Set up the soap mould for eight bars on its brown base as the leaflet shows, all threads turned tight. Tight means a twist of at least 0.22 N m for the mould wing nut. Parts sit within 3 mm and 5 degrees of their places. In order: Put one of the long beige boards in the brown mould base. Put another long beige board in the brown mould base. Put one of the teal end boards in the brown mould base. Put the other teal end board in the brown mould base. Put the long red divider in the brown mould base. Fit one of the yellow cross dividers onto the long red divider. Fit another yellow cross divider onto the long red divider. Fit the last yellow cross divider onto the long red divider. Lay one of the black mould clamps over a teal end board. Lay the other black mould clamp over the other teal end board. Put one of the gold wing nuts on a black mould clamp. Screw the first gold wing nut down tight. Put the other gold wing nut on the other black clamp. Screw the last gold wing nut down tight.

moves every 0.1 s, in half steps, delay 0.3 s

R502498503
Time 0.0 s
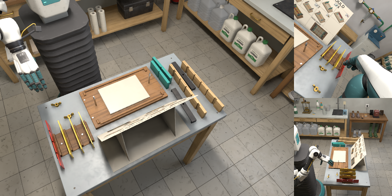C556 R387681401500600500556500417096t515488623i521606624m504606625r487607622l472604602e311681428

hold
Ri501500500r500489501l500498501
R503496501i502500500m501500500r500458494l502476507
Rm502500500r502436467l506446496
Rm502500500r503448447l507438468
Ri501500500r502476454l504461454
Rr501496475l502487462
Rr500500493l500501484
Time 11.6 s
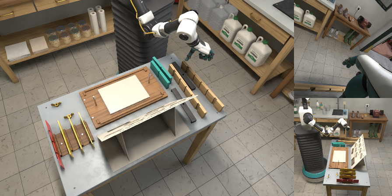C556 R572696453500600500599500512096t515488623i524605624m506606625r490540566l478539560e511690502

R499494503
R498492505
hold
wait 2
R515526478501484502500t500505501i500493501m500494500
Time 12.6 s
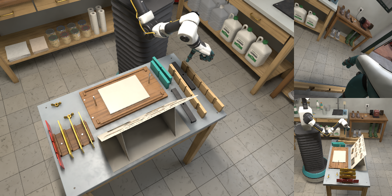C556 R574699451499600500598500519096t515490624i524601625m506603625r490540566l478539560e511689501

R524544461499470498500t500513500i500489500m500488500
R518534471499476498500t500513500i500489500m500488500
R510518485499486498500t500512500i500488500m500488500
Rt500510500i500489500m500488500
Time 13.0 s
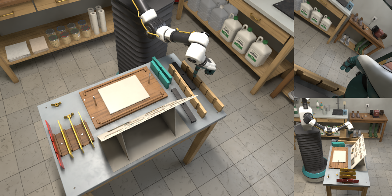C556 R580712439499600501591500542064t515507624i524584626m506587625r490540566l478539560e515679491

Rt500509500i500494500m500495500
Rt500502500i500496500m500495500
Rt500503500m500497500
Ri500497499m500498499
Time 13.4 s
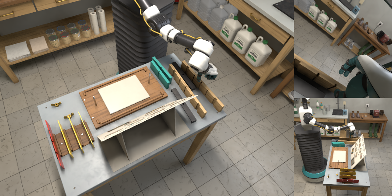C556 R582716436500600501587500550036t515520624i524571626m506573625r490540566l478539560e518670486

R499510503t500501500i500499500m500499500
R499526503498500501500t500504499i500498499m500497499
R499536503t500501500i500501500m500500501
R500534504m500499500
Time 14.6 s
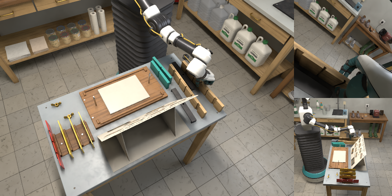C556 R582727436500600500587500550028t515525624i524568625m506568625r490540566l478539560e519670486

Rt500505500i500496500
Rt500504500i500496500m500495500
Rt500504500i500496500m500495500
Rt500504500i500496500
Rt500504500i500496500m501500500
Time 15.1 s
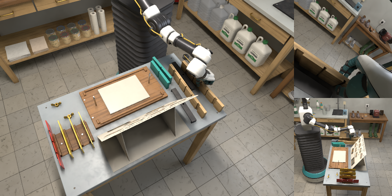C556 R582727436500600500587500550019t515530624i524564625m506564625r490540566l478539560e519670486

Rt499500500i500496500
Rt500505499i500498500m500497499
Rt501512496i499495498m499493497r500501498l501501498
Rt502520493i498492497m499490496r500500497
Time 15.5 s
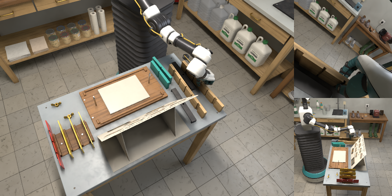C556 R582727436500600500587500550013t515533625i524560625m506560626r490540566l478539560e519670486

Rt502520492i498491496r500500497l501500497
R499488503t502520493i498490497m500490496r500500497l500500497
R497464506r500500497
R492440511499504498500t502519493i499490496r500500497l500500498
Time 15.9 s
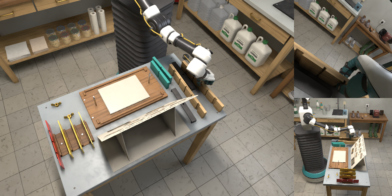C556 R582727436500600500587500550010t515534624i524559625m506559625r490540564l479540558e519670486

R483430523499510498500r500500497l501501498
R474434531500514500500
R465446543500520500500r500501497l500501498
R455456551500526500500
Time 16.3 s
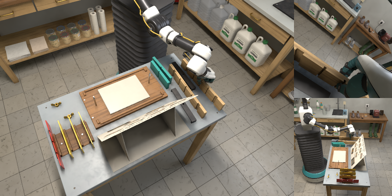C556 R581722437500600500587500549009t515535624i523559626m507559625r490540561l479540555e517673487

R446466558500530500500l500500498
R436466554500534500500
R430470547501538502500t503519493r500501499l500501498
R422476525501540502500
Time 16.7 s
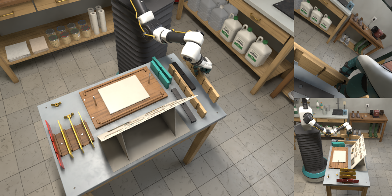C556 R574711444500600499593500536009t515535624i524559625m507559625r490541558l479541553e510686494

R419482502503540501500
R417488478502540499500r499501499
R414492461500540500500
R414498445500540500500
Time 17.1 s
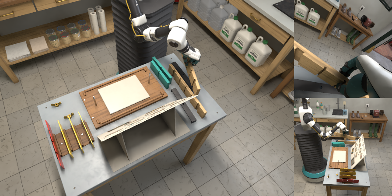C556 R560706453500600499599500512009t515535624i524559625m507559625r490541557l478542551e497697503

R413500435500540500500
R411502428500540500500
R411500428500540500500
R410502427500542500500
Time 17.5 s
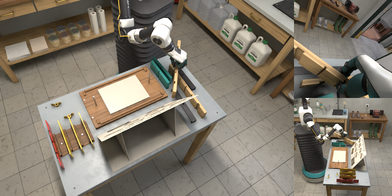C556 R543705446500600500599499483009t516535624i524559625m507559625r490542556l478542551e474699497

R411502428498542501500
R411502428498540501500
R411500428498540501500
R412500426500540500500
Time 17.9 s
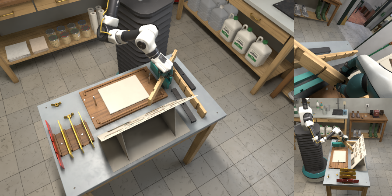C556 R525706430501600500590500456009t516535624i524559625m507559625r490542556l478542551e449689489

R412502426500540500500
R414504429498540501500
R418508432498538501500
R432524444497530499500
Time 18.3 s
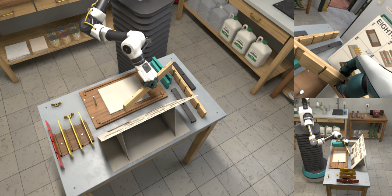C556 R507707415500600500574500433009t516535624i524559625m507559625r490542556l478542551e431674485

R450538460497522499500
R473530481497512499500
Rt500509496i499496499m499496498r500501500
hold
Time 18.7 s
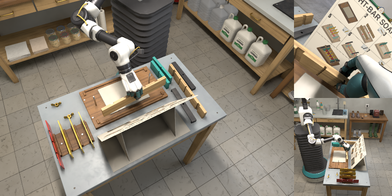C556 R490710401501600500555499416009t516535624i524559625m507559625r490542556l478542551e425666484

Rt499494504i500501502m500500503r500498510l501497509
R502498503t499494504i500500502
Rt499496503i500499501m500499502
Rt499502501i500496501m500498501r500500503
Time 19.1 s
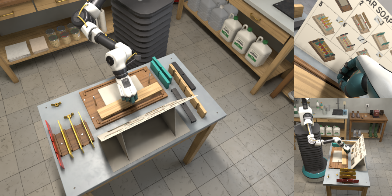C556 R487714398501600499550498413000t516546621i523554624m506552622r490543556l478542551e425668485

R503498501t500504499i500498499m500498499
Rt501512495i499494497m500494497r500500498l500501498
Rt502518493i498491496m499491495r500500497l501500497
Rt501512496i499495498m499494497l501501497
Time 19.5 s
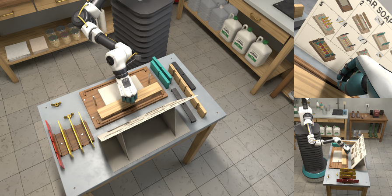C556 R487714398501600499550498413000t515541625i523554626m506552625r490540566l479539559e425668485

R500498504t500506498i500499500m500498499l501500499
R500502509t500487502i501514502m501516502r500500501l500500501
R501504513500498500500t500469502i502529502m501532502r500500502
R500506516t500462501i501531500m501535500l500500502
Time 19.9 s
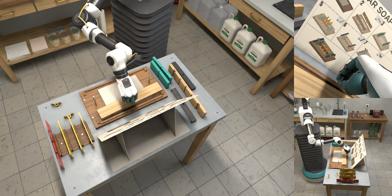C556 R487715398501600499550498413000t515545624i524552625m506550625r490540563l479539557e426668485

R500506516t500469499i499522499m499523499r500500502l500500502
R499506514i498514498m499513498
R501504513501498502500
R499504514
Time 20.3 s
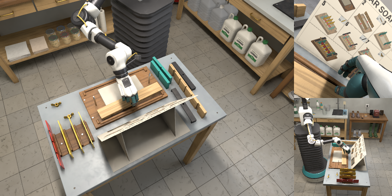C556 R487716400501600499551498414042t515520626i525576627m507577627r490540565l479539558e424667486

R499506514
R499506514
R499506514500498500500
R501504513
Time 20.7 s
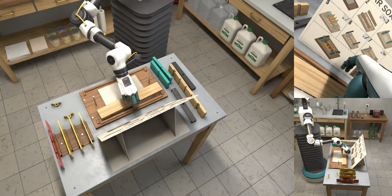C556 R487718403500600499552499414072t515503624i523590625m506590625r490540566l479539559e422666486

R502506515
R502506515
R500504512503498501500
hold
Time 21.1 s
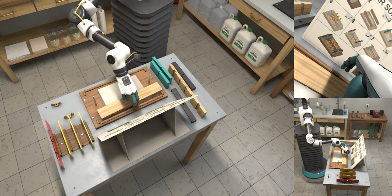C556 R486719405500600499552499415072t515503624i523590625m506590625r490540566l479539559e420664487

R501498502500500500500
R501496502
hold
hold
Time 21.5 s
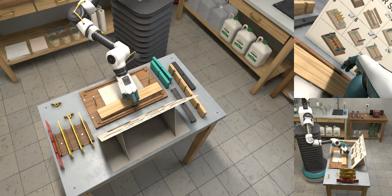C556 R486721407500600500553500415072t515503624i523590625m506590625r490540566l479539559e419664488

R500512504
R500526504
R499530503
R501522502
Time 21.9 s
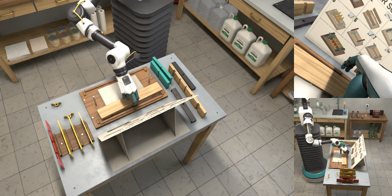C556 R486721407500600500553500415072t515503624i523590625m506590625r490540566l479539559e419663488

R501518502
R501518502
R503510501
hold
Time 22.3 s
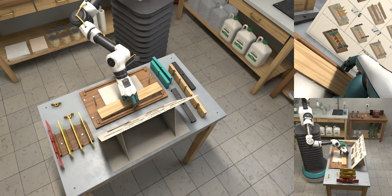C556 R486726407500600500553500415072t515503624i523590625m506590625r490540566l479539559e421670490

R502502503m501501501
Rt500501500
hold
Rt500507500i500494500m500495500
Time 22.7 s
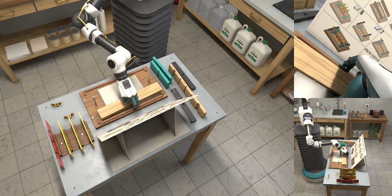C556 R486728407500600500553499415072t515503624i523590625m506590625r490540566l479539559e423673491

hold
Ri500494500
Rt500506500i500495500m500495500
Rt501507500i500495500m500495500
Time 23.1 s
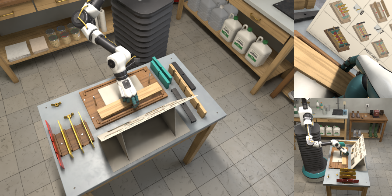C556 R486728407500600499553499415071t515503624i523589625m506590625r490540566l479539559e423673491

R500502500500500500500i500495500
Ri500501500m500495500
Rt500507500m500496500
Rm500495500
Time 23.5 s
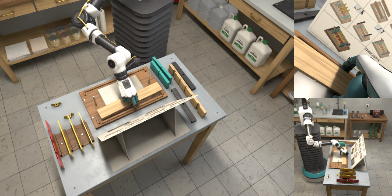C556 R486728408500600500553500415061t515506624i523582625m506583625r490540566l479539559e423673491

Rm500501500
Rt500508501i500497500m500498500
Rt501518499i500492499m500493498r500500497l500500498
Rt502527497i499487499m500488497l501500497
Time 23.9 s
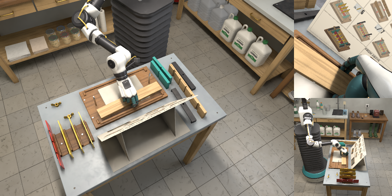C556 R486728408500600500553500415058t515508624i523583625m506579625r490540566l479539559e423673491

R503502501t502528496i499489499m500488497r500500497
Rt502529495i499489499m500486497r500500497l501501497
Rt502529495i499489499r500500497
Rl500500498
Rr500500497l500500498
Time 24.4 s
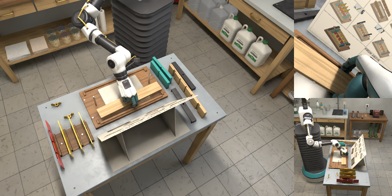C556 R486728408500600501553501415053t515510624i523578625m506578625r490540563l479539557e423673491

R501498502
R501490502r500501497l500501498
R503478501
R503462501
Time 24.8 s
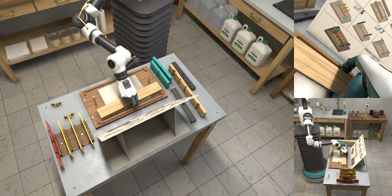C556 R486728408500600500553500415052t515510624i523578625m506578625r490540560l479540554e423673491

R503450498500498500500t501528495i499488498r500501498l500501498
R501442493500494500500
R500436484500490500500
R500430472500484500500r500502499
